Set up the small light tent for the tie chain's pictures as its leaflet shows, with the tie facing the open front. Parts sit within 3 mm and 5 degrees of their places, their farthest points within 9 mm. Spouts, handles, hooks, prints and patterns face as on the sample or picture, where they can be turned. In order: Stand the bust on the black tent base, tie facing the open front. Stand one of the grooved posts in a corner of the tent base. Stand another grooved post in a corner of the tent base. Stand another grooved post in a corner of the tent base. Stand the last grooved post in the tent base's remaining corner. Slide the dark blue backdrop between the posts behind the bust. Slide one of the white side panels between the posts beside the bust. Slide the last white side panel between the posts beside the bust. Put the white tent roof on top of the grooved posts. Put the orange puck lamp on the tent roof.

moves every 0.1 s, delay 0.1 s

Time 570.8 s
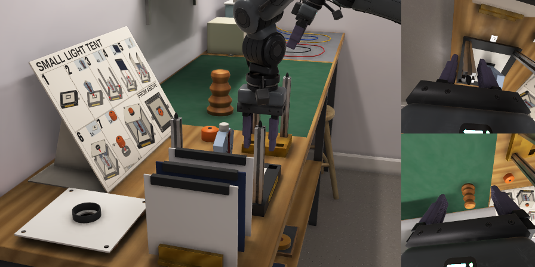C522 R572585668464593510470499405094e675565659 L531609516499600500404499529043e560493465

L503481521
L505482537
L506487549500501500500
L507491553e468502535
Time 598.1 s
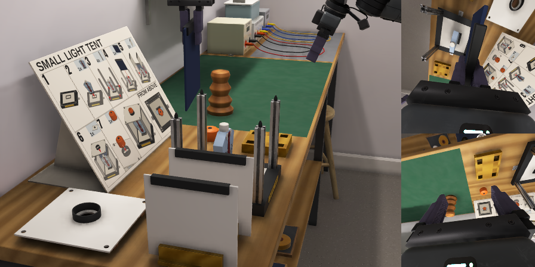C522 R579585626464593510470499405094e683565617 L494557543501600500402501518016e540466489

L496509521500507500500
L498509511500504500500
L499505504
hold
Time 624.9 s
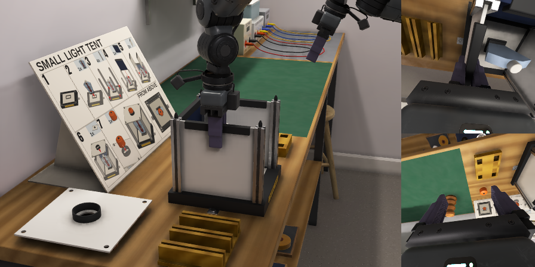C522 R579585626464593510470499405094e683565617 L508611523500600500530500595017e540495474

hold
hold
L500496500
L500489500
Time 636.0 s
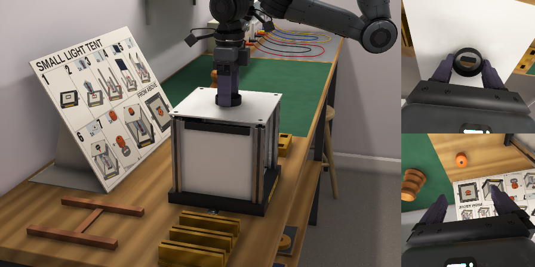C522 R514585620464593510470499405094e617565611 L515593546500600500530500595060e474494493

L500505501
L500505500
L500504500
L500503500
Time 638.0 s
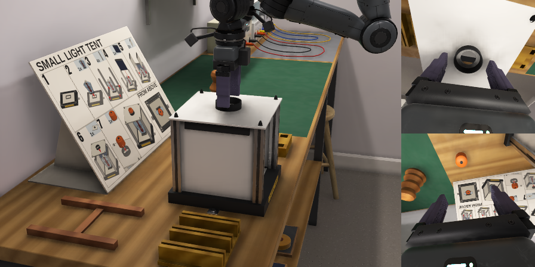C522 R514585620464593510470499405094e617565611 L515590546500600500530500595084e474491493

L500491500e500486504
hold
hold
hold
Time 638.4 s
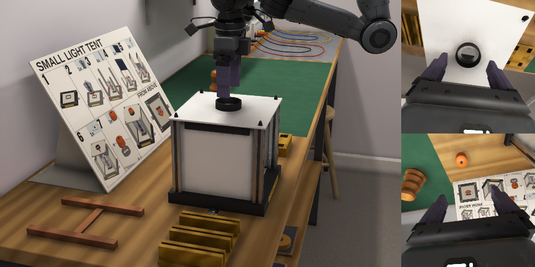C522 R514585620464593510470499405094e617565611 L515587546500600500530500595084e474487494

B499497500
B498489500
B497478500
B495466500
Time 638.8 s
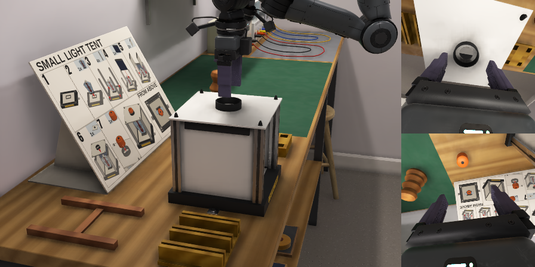C522 R515585623464593510470498405094e618565613 L517587548500600500530500595084e475487496

B494456500
B493448500
B492442500
B491438500
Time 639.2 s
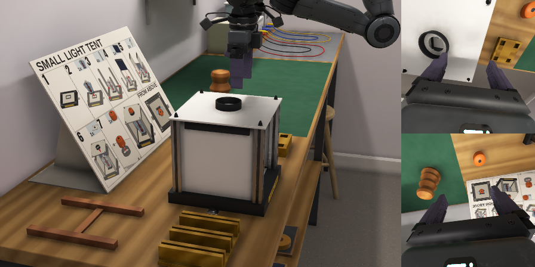C522 R525585644464593510470499405094e629565636 L527587570500600500530500595084e485487518

B491436500
B492437500
B492440501
B492445501
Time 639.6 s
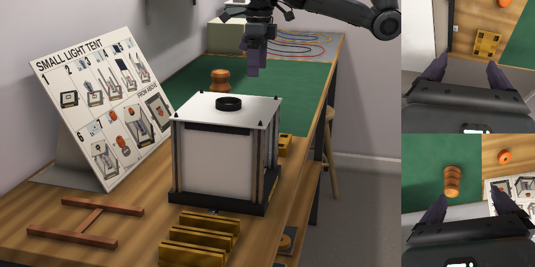C522 R537585670464593510470499405094e640565661 L538587596500600500530500595084e497487543

B493451500
B495460500
B496470500
B497482500
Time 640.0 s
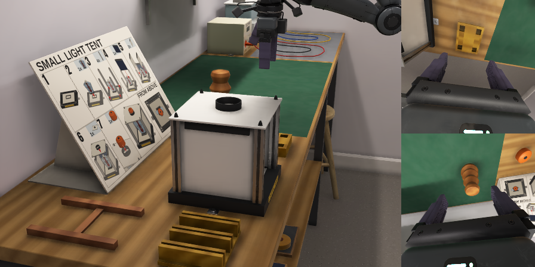C522 R545585687464593510470499404094e648565678 L546587612500600500530500595084e505487560

B499493500
hold
hold
hold
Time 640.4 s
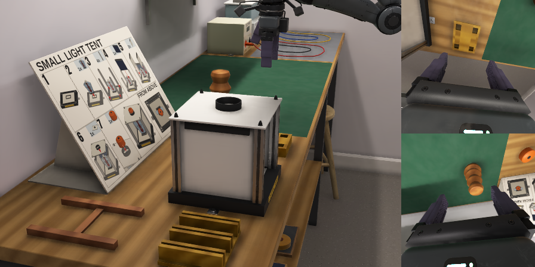C522 R546585688464593510470498404094e649565679 L547587613500600500530500595084e506487562

hold
hold
L495506502
L489513504
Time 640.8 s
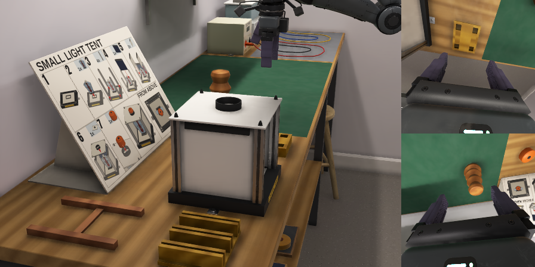C522 R546585688464593510470499404094e649565679 L547587614500600500530500595084e506487562

L481522506
L474530508
L470534509
L469535510500500500491
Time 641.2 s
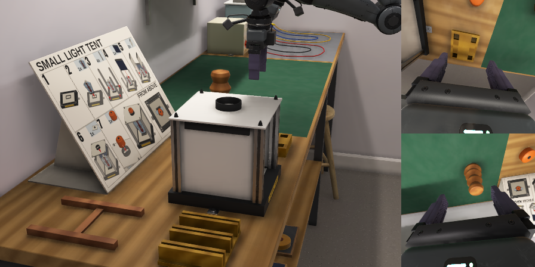C522 R546585688464593510470499404094e649565679 L536600618500600500530500595084e506495561

L469536510
L469536510
L469535510e505516511
L470535510e506516514
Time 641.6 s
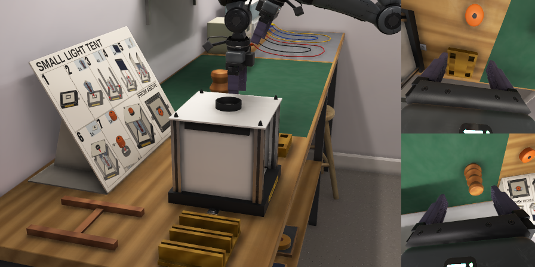C522 R546585688464593510470499404094e649565679 L524614621501600499530501595082e507501563

L469535510
L471535510
L475530509
L480524507
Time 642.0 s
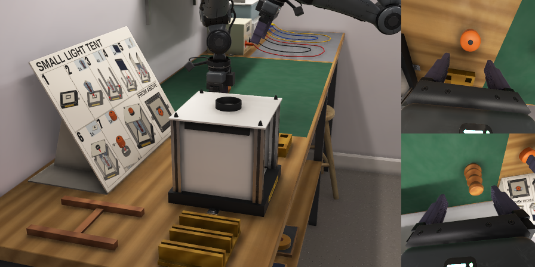C522 R546585688464593510470499404094e649565680 L510631626501600499530501595075e512512572

L486517504e508516505
L492511502e506514500
L497506501
hold
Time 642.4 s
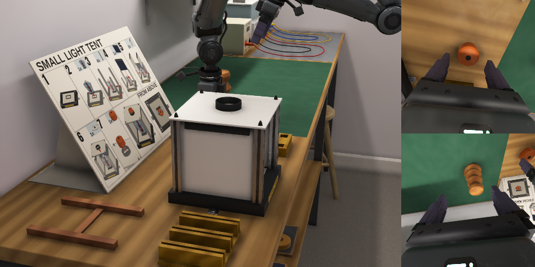C522 R546585688464593510470499404094e649565680 L506636628501600499530500595075e515517573

hold
hold
hold
hold
L500505499
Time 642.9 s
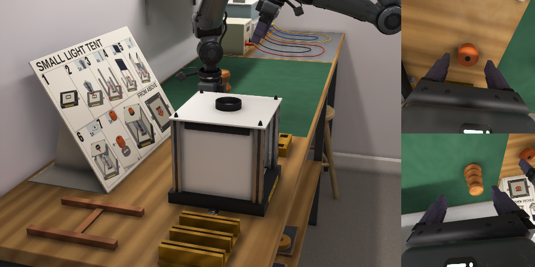C522 R546585688464593510470499404094e649565679 L506636628500600500530500595075e515517574

L500512499
L501516499
L500516500500500500460
L500513500500500500460
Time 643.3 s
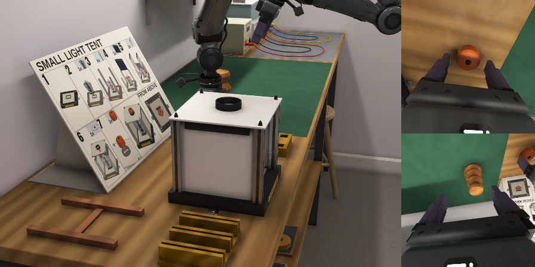C522 R546585688464593510470499404094e649565679 L506642627500600499530500595075e518521575

L500508500500500500460
hold
hold
L500500500500500500460
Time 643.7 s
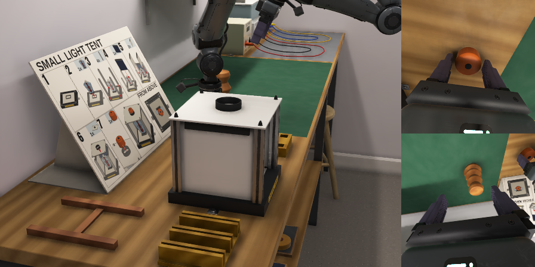C522 R546585688464593510470499404094e649565679 L506644628500600499530500595057e519523576

L500500500500500500460
L500500500500500500490
L500500500500500500490
L500500500500500500490
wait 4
L499500499
hold
hold
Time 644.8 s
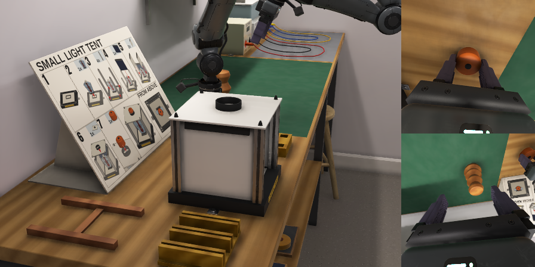C522 R546585688464593510470499404094e649565679 L506644627500600499530500595050e519523576

hold
L500491500
L500479500
L500464499
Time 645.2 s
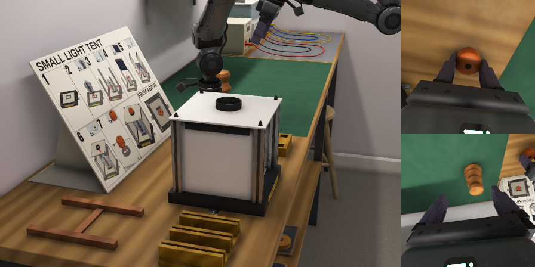C522 R546585688464593510470499404094e649565679 L506642627500600499530501595050e517520574

L501452497
L501447494500500500500
L502447492
L504448487e487464477
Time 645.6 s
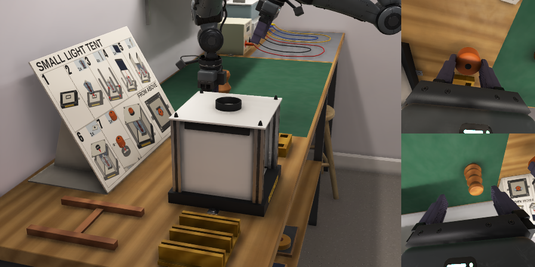C522 R546585688464593510470498404094e649565679 L506624626499600500530500595050e510509567

L504449482
L505453474
L507460467
L509469459
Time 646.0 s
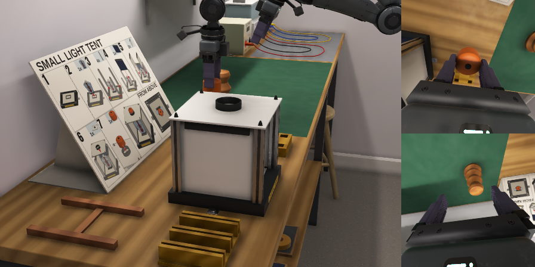C522 R546585688464593510470498404094e649565679 L507601618499600500530500595050e505495555

L510478452
L510485448e506484449
Re500500501 L509488448
L508488448
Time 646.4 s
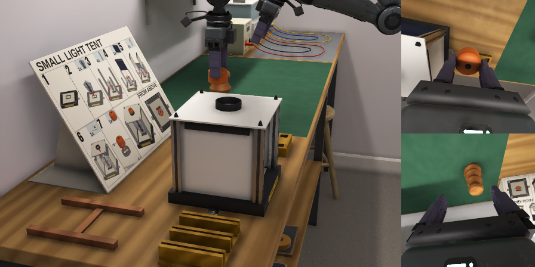C522 R546585688464593510470498404094e649566679 L511591598499600500530500595050e506486534

L507488447
L506489446
L504489447
L503490447
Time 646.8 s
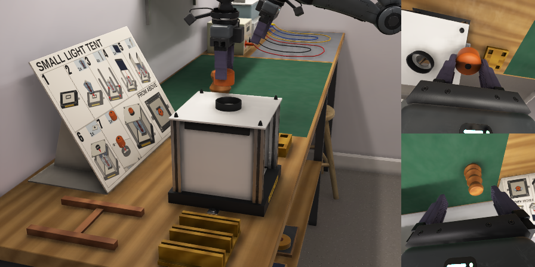C522 R546585688464593510470498404094e649565679 L514585571500600500530500595050e518482504

L503492448
L503499453
L502506462
L501510476
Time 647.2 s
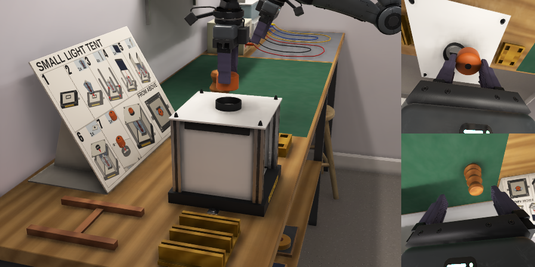C522 R546585688464593510470498404094e649565679 L515583550500600500530500595050e534483485

L500511489
L499507497
hold
L500500500
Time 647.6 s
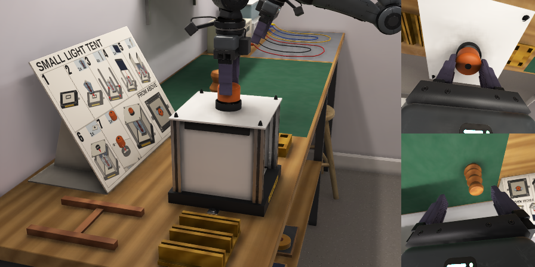C522 R546585688464593510470499404094e649565679 L515586545500600500530500595050e536484484

hold
hold
L500502501
L500504501
L500505501
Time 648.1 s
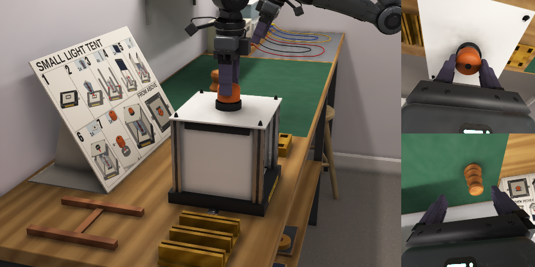C522 R546585688464593510470499404094e649565679 L515587546500600500530500595050e535485484

L500505501
L500504500
L500504500
L500505500
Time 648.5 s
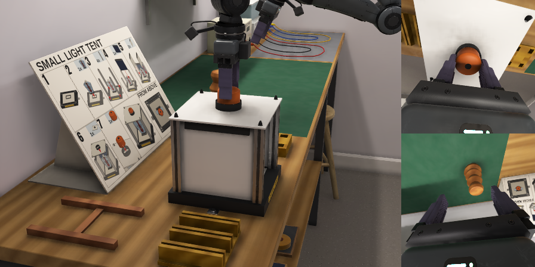C522 R546585688464593510470499404094e649565679 L515589546500600500530500595050e535485485

L500505500
L500504500
L500504500
hold
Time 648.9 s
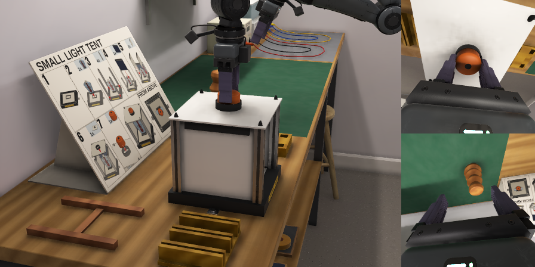C522 R546585688464593510470499404094e649565679 L516591546500600500530500595050e534486485

hold
hold
L500501500500500500526
hold
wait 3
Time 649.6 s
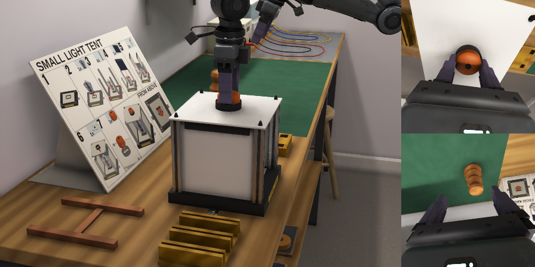C522 R546585688464593510470499404094e649565679 L515591546500600499530500595061e534486485

hold
hold
hold
L500496500
L500487499
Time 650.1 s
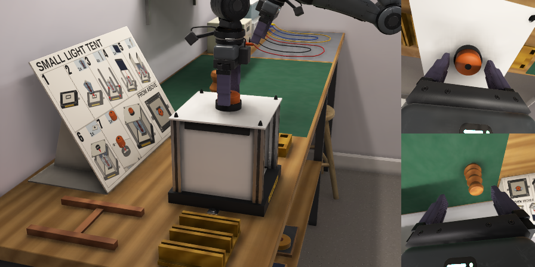C522 R546585688464593510470499404094e649565679 L516591546500600499530500595076e534486485

L498478493
L495472483
L492472472500500500518
L488477461
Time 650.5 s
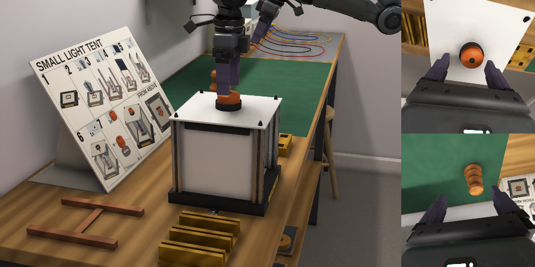C522 R546585688464593510470499404094e649565679 L514583542500600500530500595076e539484481

L488484457
L489491460
L491496469
L494498480
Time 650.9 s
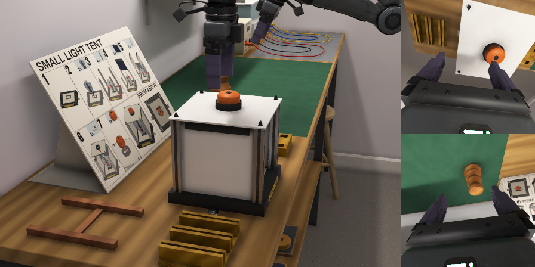C522 R546585688464593510470498404094e649565679 L509575525500600500530500595094e554485472

L497498489
L498499496
hold
hold
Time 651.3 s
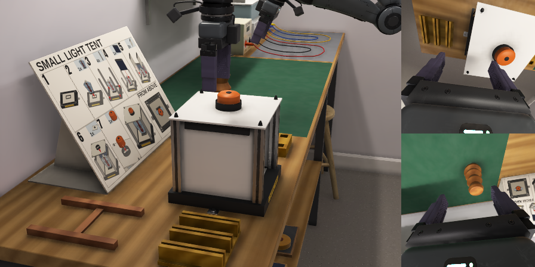C522 R546585688464593510470499404094e649565679 L507575519500600500530500595094e557486471

hold
hold
hold
hold
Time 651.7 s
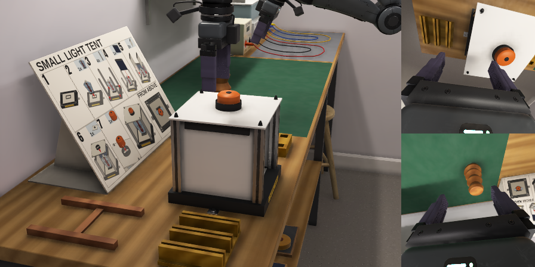C522 R546585688464593510470499404094e649565679 L507575520500600500530500595094e557486471

hold
hold
hold
hold
